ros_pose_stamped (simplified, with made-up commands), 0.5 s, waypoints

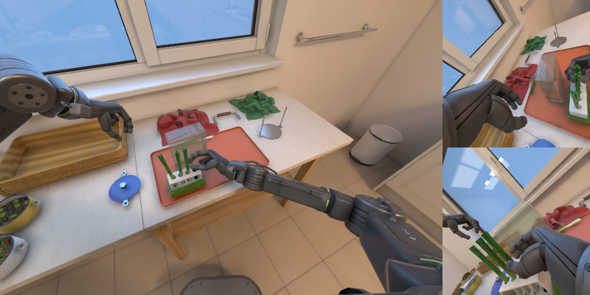R 451 75 120, -23 97 -4, 97 23 7, 12, tips 14 28 103, 20 54 105, 6 52 105, -8 36 47, -18 35 43. L 473 250 236, -6 -8 -100, -95 30 3, 20, tips 13 -23 104, 20 -56 106, 5 -56 105, -8 -34 55, -18 -33 50. Base. Head -3 47. Camera 133 -1 533, 68 -3 -73, -5 -100 0
right_pose: {position: {x: 0.4513, y: 0.0754, z: 0.1200}, orientation: {x: -0.428, y: -0.581, z: -0.448, w: 0.528}}
right_gripper: {position: 0.0118}
right_thumb: {thumb_x: 0.0140, thumb_y: 0.0283, thumb_z: 0.1035}
right_index: {index_x: 0.0196, index_y: 0.0535, index_z: 0.1051}
right_middle: {middle_x: 0.0059, middle_y: 0.0518, middle_z: 0.1051}
right_ring: {ring_x: -0.0085, ring_y: 0.0358, ring_z: 0.0470}
right_little: {little_x: -0.0181, little_y: 0.0350, little_z: 0.0431}
left_pose: {position: {x: 0.4733, y: 0.2496, z: 0.2365}, orientation: {x: 0.593, y: -0.804, z: 0.015, w: 0.046}}
left_gripper: {position: 0.0204}
left_thumb: {thumb_x: 0.0126, thumb_y: -0.0231, thumb_z: 0.1043}
left_index: {index_x: 0.0199, index_y: -0.0562, index_z: 0.1058}
left_middle: {middle_x: 0.0050, middle_y: -0.0560, middle_z: 0.1054}
left_ring: {ring_x: -0.0080, ring_y: -0.0340, ring_z: 0.0554}
left_little: {little_x: -0.0182, little_y: -0.0331, little_z: 0.0497}
base: {forward: 0.0000, left: 0.0000, turn_left: 0.000}
head: {pan: -0.046, tilt: 0.819}

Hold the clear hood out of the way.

right_pose: {position: {x: 0.4314, y: 0.0179, z: 0.1488}, orientation: {x: -0.561, y: -0.676, z: -0.289, w: 0.381}}
right_gripper: {position: 0.0198}
right_thumb: {thumb_x: 0.0124, thumb_y: 0.0233, thumb_z: 0.1042}
right_index: {index_x: 0.0197, index_y: 0.0556, index_z: 0.1051}
right_middle: {middle_x: 0.0054, middle_y: 0.0556, middle_z: 0.1050}
right_ring: {ring_x: -0.0084, ring_y: 0.0341, ring_z: 0.0530}
right_little: {little_x: -0.0181, little_y: 0.0329, little_z: 0.0481}
left_pose: {position: {x: 0.5242, y: 0.1263, z: 0.2216}, orientation: {x: 0.783, y: -0.620, z: -0.003, w: 0.052}}
left_gripper: {position: 0.0206}
left_thumb: {thumb_x: 0.0126, thumb_y: -0.0234, thumb_z: 0.1043}
left_index: {index_x: 0.0199, index_y: -0.0566, index_z: 0.1058}
left_ring: {ring_x: -0.0080, ring_y: -0.0340, ring_z: 0.0555}
left_little: {little_x: -0.0181, little_y: -0.0331, little_z: 0.0498}
base: {forward: 0.0000, left: -0.0001, turn_left: 0.000}
